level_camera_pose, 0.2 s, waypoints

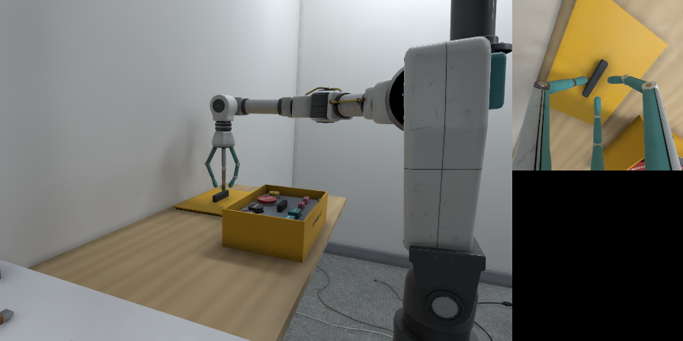R -117 277 1131, 0 100 0, 93 0 -38, 46, tips 0 -30 200, 25 15 200, -26 15 200. Base. Camera 343, 0 19 98, 100 -2 0
R471569533500600500593500462046t500500500i500500500m500500500 B500500500

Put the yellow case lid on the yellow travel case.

R471573533500600500593500464046
